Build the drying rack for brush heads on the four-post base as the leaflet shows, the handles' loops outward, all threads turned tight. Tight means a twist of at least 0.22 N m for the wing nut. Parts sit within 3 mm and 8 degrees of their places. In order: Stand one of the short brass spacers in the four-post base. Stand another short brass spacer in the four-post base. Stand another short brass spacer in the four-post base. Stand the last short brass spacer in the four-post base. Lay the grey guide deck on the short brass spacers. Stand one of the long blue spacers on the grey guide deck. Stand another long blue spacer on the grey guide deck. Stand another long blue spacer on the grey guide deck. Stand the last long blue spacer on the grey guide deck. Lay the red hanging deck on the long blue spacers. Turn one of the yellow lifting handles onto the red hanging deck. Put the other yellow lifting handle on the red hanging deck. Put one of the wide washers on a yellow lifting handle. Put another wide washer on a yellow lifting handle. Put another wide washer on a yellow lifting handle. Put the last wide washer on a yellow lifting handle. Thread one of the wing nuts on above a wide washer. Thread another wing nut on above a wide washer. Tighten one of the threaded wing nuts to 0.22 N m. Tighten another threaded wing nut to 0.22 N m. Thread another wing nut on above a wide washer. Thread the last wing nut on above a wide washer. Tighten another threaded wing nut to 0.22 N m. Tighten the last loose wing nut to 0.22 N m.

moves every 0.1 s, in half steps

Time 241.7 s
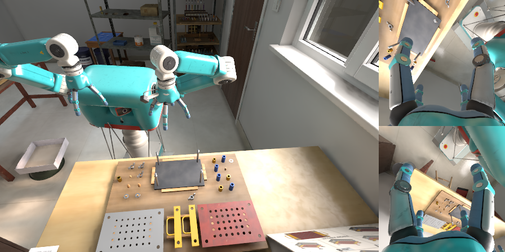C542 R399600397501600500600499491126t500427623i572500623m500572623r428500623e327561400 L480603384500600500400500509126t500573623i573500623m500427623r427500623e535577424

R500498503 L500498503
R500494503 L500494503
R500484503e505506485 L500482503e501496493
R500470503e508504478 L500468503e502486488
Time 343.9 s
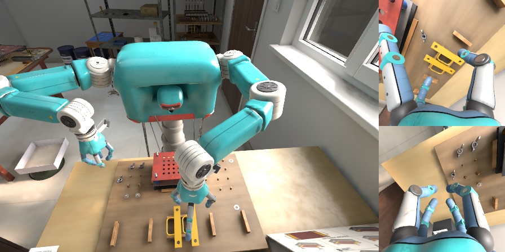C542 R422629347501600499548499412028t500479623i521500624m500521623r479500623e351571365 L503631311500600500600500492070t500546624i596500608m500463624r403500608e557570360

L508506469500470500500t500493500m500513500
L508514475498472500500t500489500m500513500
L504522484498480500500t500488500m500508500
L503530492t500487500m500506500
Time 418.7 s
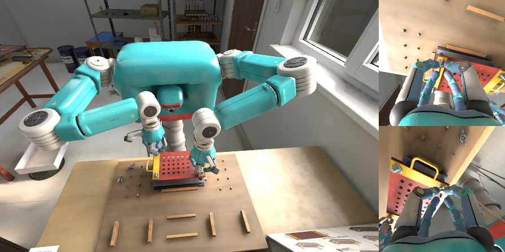C542 R468633365501600500511500599018t500485623i515500623m500516623r485500623e399584341 L511633345499600500467500405018t500515623i515500623m500484623r485500623e576555369

R500498502500388500500 L500496502500390500500
R500498502500388500500 L500496502500390500500
R500498502500390500500 L500498502500388500500
R500496502500388498500 L500498502500388500500
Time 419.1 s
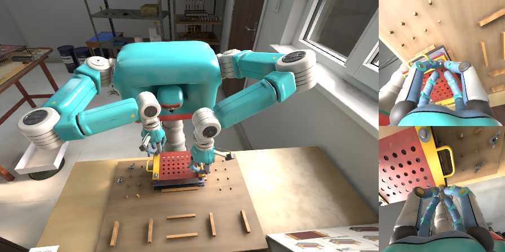C542 R468633365501600500434500575018t500485623i515500623m500516623r485500623e400583341 L512633345499600500548500412018t500515623i515500623m500484623r485500623e575552369

R500498502500396498500 L500500502500396500500
R500512502500434500500 L500510502500434500500
R500524502500484500500 L500522502500484500500
R500518500500542500500 L500518500500542500500e497510495
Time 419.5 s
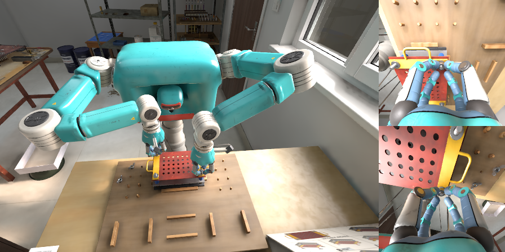C542 R468637365501600501413501549018t500485623i515500623m500516623r485500623e399585341 L512637345499600500574501433018t500515623i515500623m500484623r485500623e573551369

R500504500500588500500 L500504500500588500500
R500498502500608500500 L500496502500608500500
R500496502500612500500 L498496502500610500500
R500498502500612502500 L498498502498612500500t500499499m500501500
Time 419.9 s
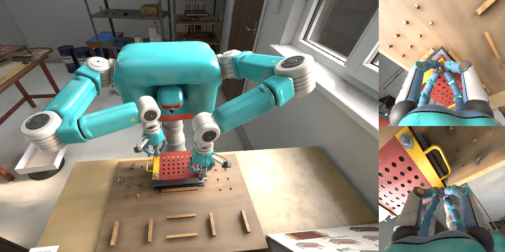C542 R468637365502600501474500597018t500485623i516500623m500516623r485500623e399587341 L512637345500600500504501400019t500516624i515500623m500484623r485500623e574554368

R500498502500612502500 L500498502498612500500
R500498500500612500500 L500498502500612500500
R500498500500612500500i499500501 L500498500500612500500e502510498
R500498500500612502500 L500498500500612500500
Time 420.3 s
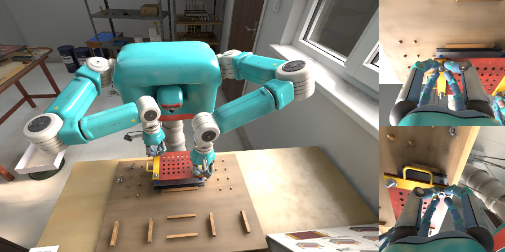C542 R468637365502600501554499584018t500485623i516500623m500516623r485500623e399589341 L511637345500600500429500430018t500516623i515500623m500484624r485500623e576557368

R500498500500612502500i499500500 L500498500498612500500t500499500
R500498500500612500500 L500498500498612500500m500502499
R498498500500612500500i499500499 L502498500500612500500
R498498500500612502500 L500498500500612500500e504504501
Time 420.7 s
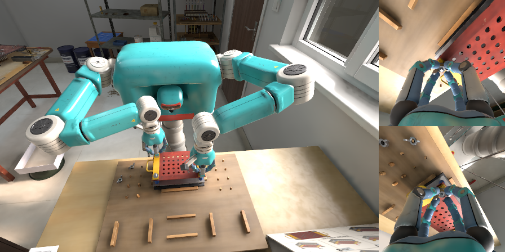C542 R469637365501600501599498516018t500485623i516500623m500516623r485500623e399591342 L512637345500600500400500506017t500515623i515500623m500485623r485500623e577560368

R498498502500612502500 L500498498500612500500m500502499
R498498502500612500500r499500500 L500496500500612500500
R498498502500612500500e496484497 L500496500500612500500
R500498502500610500500 L498498500500612502500m500501500
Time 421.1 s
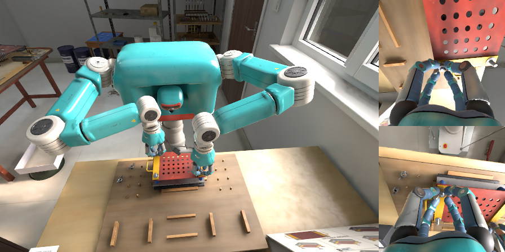C542 R468637365501600500578499438018t500485623i516500623m500516623r485500623e399592342 L512637345500600501437499578016t500515623i515500623m500485623r485500623e578562368

R500498502500610500500 L498498500498610502500
R500498502500612500500 L498496500498612500500
R500498502500612500500 L498496500500612500500e502502500
R500498502500612500500i498500500e500496500 L500498502500612500500
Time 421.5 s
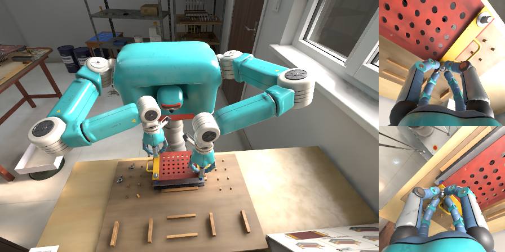C542 R469637365501600500507500400018t500485623i516500623m500516623r484500623e400593342 L512637345499600500516500599016t500516623i515500623m500486623r485500623e578564368

R498498500500612500500r501500500e498482498 L500498502500612500500m500499500
R498498500500612500500 L500498502500612500500
R500498502500604500500i498500499 L500498500500604500500
R500498502500566500500 L500498500498566500500
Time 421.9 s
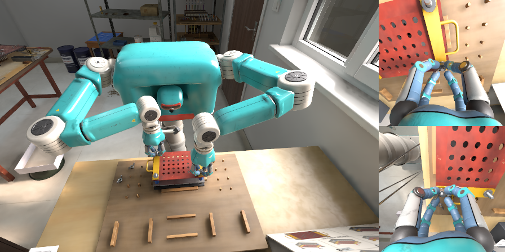C542 R469637365501600500436501424018t500485623i515500624m500516623r484500623e399592342 L511637345499600501580500560017t500516623i515500623m500485623r485500623e579565367

R500498500500524500500
hold
L500498500500500500500
hold
R498496502500492500500r501500499 L500494500500492500500
